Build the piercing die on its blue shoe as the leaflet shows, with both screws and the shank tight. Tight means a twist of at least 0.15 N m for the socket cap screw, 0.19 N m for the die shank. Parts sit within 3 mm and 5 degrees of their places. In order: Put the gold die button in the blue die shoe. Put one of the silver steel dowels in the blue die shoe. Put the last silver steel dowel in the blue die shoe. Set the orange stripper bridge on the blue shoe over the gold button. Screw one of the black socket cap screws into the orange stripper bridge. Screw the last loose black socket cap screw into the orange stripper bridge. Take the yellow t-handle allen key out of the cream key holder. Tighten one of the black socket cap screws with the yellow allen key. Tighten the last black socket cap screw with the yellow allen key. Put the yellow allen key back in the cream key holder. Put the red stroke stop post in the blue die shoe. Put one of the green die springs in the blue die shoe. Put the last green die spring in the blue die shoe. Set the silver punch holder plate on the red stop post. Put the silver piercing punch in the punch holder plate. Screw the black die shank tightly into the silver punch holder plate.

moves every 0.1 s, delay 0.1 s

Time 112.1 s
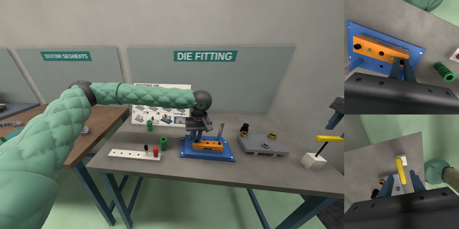C529 R658569335500600500489500401044e693549219 L528597355502600501400502509012e401538365

L498501500501553501500
L498501500502554501500e504508502
L499501500502554500500
L498501500501554500500
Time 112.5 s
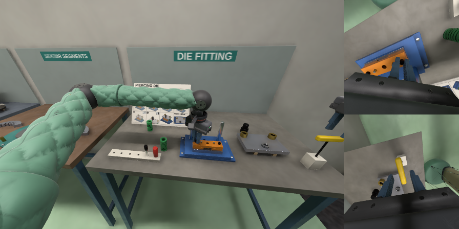C529 R657569335500600500489500401044e693549219 L527597355502600501443501582012e400542365

L498501500501553501500e505507502
L498501500502554501500
L498501500502554501500
L498500500502553501500e504507502
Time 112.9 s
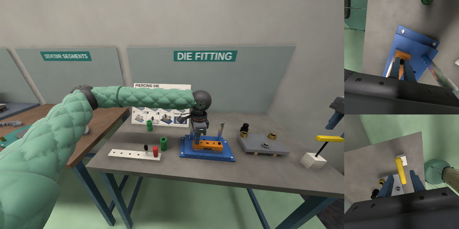C529 R657569335500600500489500401044e693549219 L527598355502600500507500600012e400544365

L498500500502553501500
L498500500502553500500
L498500500501555500500e504506501
L498500500501554501500
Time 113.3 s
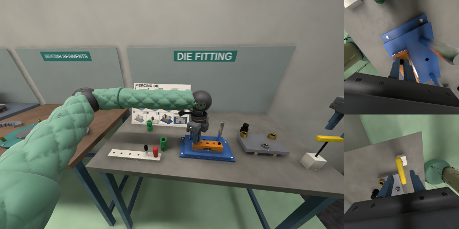C529 R657569335500600500489500401044e693549219 L527598355502600500575498566012e401547366

L498500500502553501500
L498500500502553500500e503508502
L498500500501554500500
L498500500501555501500
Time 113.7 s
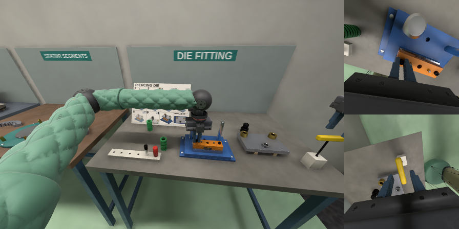C529 R657569335500600500489500401044e693548219 L527598354502600500600498495012e401549366

L498500500501554501500e505505501
Re500505505 L499500500502554500500
L498500500502553500500
L498500500502553501500
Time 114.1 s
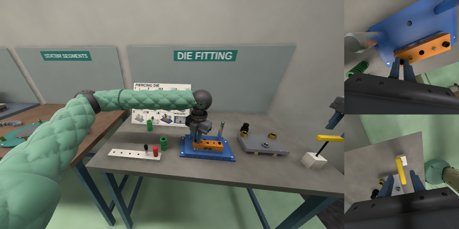C529 R657569335500600500489500401044e693548219 L527597355502600500567499425012e401549366

L498500500501550501500
L499500500501531501500
L499500500500513500500
hold
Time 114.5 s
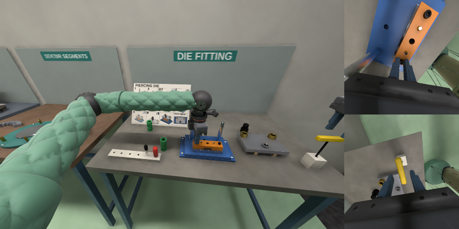C529 R657569335500600500489500401044e693549219 L527598355501600501507501400012e402552366

hold
L499500500500500500515
L499500500500500500504
hold
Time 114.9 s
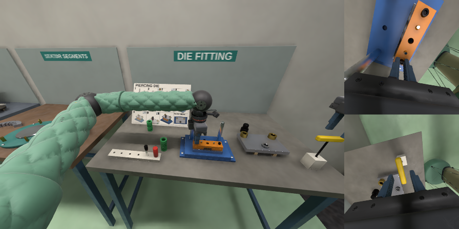C529 R658569335500600500489500401044e693549219 L527598355501600501506500400012e402552366

hold
L498498499501496500500
L498498499500477500500e502497501
Re500499504 L499498499499456499500
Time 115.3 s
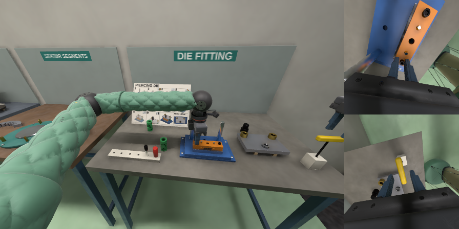C529 R657569335500600500489500401044e693548219 L527598355501600501512501401016e402552366

L499498499499445499500e502496500
L499500499499445500500
L500498500500443500500
L499499499500444499500
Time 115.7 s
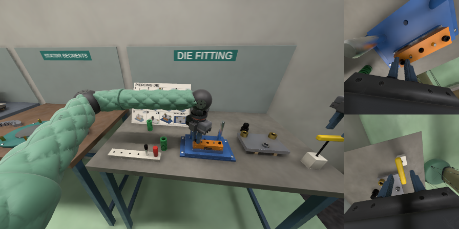C529 R658568335500600500489500401044e693548219 L527597355501600500572499430016e401549366

L498499498499443499500e501496500
L499499499499444499500
L500498499499443499500
L499498499499444499500
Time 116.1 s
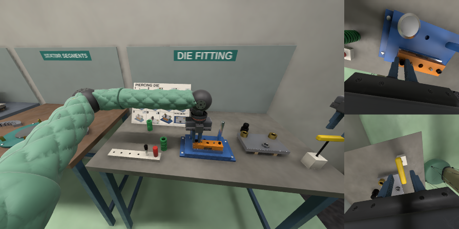C529 R657568335500600500489500401044e693548219 L527597355502600501600498507016e401547365

L499498499499443500500e503496501
L499499499499444500500
L499498499499444499500
L499499499499443499500e502496500
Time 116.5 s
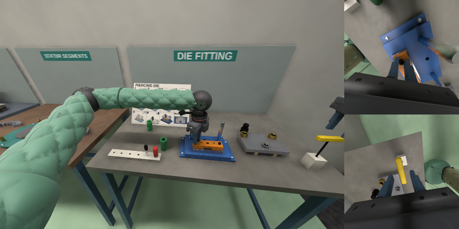C529 R657569335500600500489500401044e693548219 L528598354502600501564499577016e401546365

L499498500499444499500
L499499500499443499500
L499499499499444500500e503495501
L499498499499444500500
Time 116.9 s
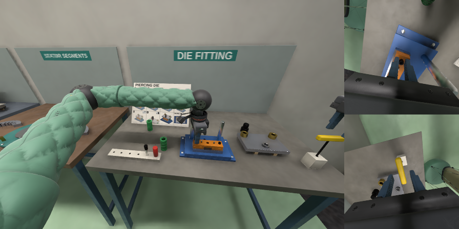C529 R658568335500600500489500401044e693548219 L527597355502600501474500597016e401542365

L499498499499444499500
L499499499499443499500e502498501
L499499499499443499500
L499498499499443499500e504493500
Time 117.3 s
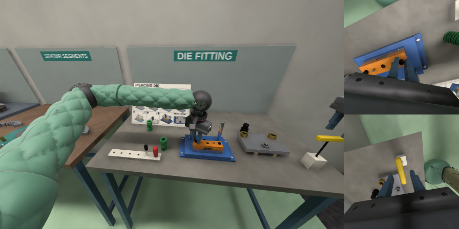C529 R658569335500600500489500401044e693549219 L527598355502600501417501556016e401541365

L498499499499443499500
L499498500499443499500
L499498499499443499500e504493500
L499499499499443499500
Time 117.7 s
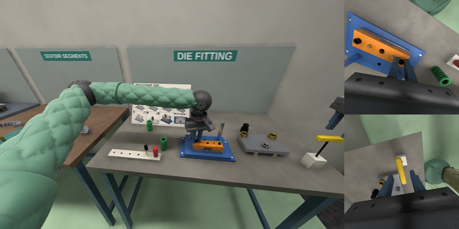C529 R658569335500600500489500401044e693548219 L527598355502600501403502477016e401538364

L499498499499443499500
L499499499499448500500
L499498499499467500500e505497501
L499499499500487500500
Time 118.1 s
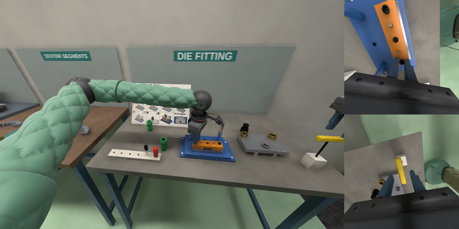C529 R657569335500600500489500401044e693548219 L527598355501600501450502413016e401534364

hold
L498499499500500500484
hold
L499498499
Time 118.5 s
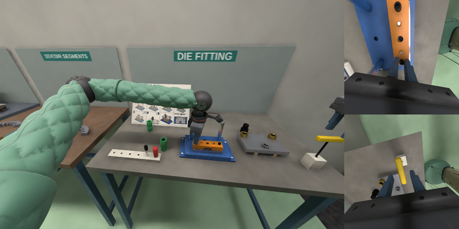C529 R657569335500600500489500401044e693549219 L527598355501600501461501408015e401534364

hold
L500498499500504499500
L500498499501523500500
L499498499501544500500e503508502
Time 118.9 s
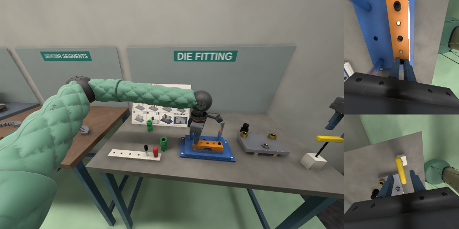C529 R658569335500600500489500401044e693549219 L527598355501600501459501409012e401534364

L499498499501555500500
L499498499501557500500
L499498499501556500500e503509502
L499498499501556500500
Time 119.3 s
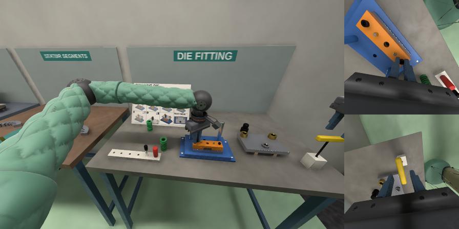C529 R657569335500600500489500401044e693549219 L527598355502600501405502469012e401537364

L499499499501556500500
L499499499501556500500e503508502
L498499499502556500500
L498499499502557501500
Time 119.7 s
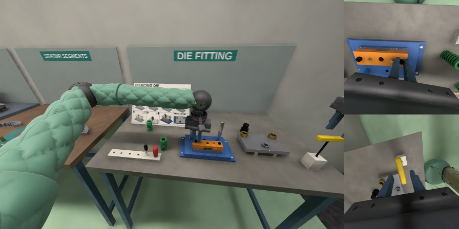C529 R657569335500600500489500401044e693548219 L528598355502600501408502540012e401540364

L498499499501557501500
L498499499501557501500e504507502
L498499499501557501500
L497499499502557501500
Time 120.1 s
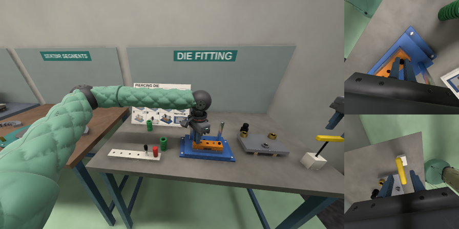C529 R657569335500600500489500401044e693548219 L528598354503600500477500597012e400543365

L497499500502557501500e503509502
L497499500502556501500
L497499500502557501500e505506502
L498499500502557501500
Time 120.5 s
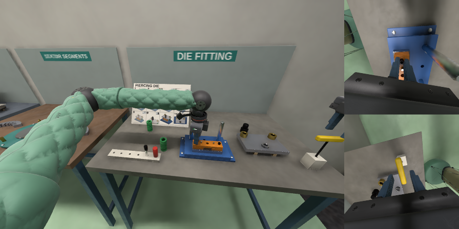C529 R657569335500600500489500401044e693548219 L527598354502600500557499582012e400547365

L498499501502557501500
L498499501502557501500e504507502
L498499501502556500500
L498499501502557500500e502505501
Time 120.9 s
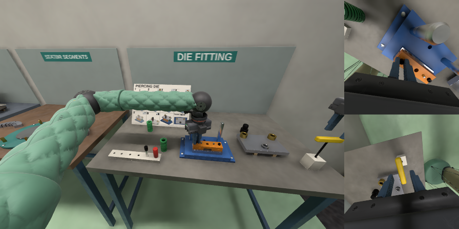C529 R657570335500600500489500401044e693549219 L528599354502600500597498523012e401550366

L498499501502557500500
L498499501502556501500
L499499501502557501500e504504501
Re500502504 L499499501502557500500
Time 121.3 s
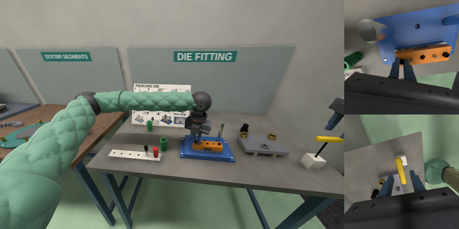C529 R657570335500600500489500401044e693549219 L527599354501600500583499444012e401551366

L499499501502556500500
L499499501502553500500
L499499500501534500500
L499499500501512500500
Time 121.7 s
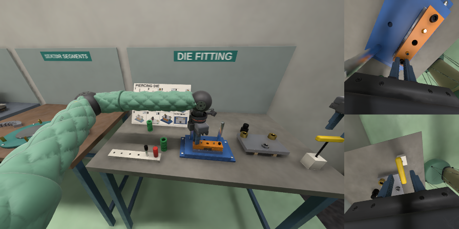C529 R658569335500600500489500401044e693548219 L527598355501600501515500401012e401551366

hold
hold
L499499500500500500515
L499499500500500500504
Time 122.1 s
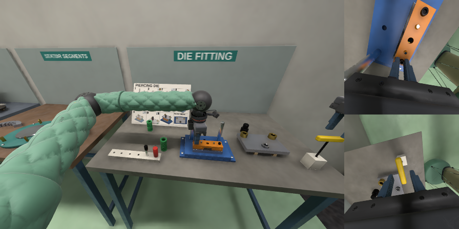C529 R658569335500600500489500401044e693548219 L527598354501600501504501400012e401552366

L499499500501487500500
L499499499500465500500
L499498499499449499500e503496500
Re500499504 L499498499499444499500
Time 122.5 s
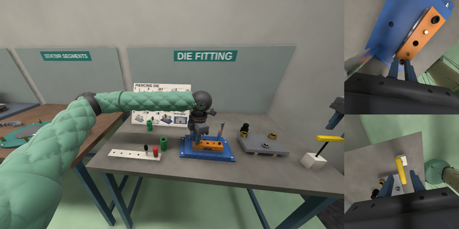C529 R657568335500600500489500401044e693548219 L527597355501600500545500411016e401550366

L499498499499443500500
L499497499500443500500
L499500499499443499500
L499499499499444499500
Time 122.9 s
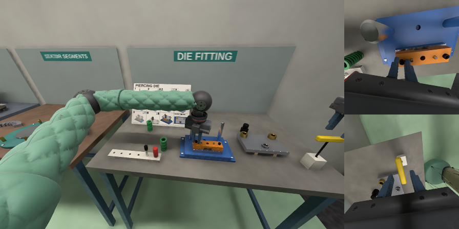C529 R658569335500600500489500401044e693548219 L527598355501600501593499465016e401549366

L499499499499444500500e503498501
L499498499499443500500
L499498499499444499500
L499499499499444499500e502495500
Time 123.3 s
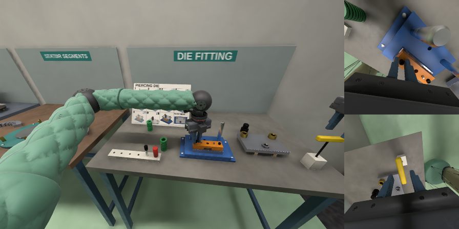C529 R658569335500600500489500401044e693548219 L527598354502600500584498554016e401547365

L499499499499443500500
L499498500499443500500
L499498499499443499500
L499498499499443499500e503495500
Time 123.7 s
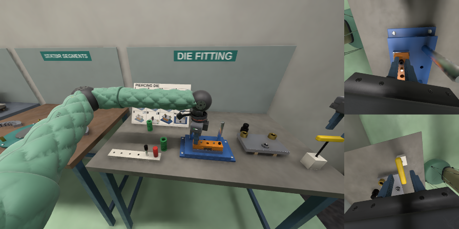C529 R658569335500600500489500401044e693548219 L527598355502600500526499596016e401545365

L499499499499444500500
L499498499499443500500
L499498499499444499500
L499498499499444499500e503494500
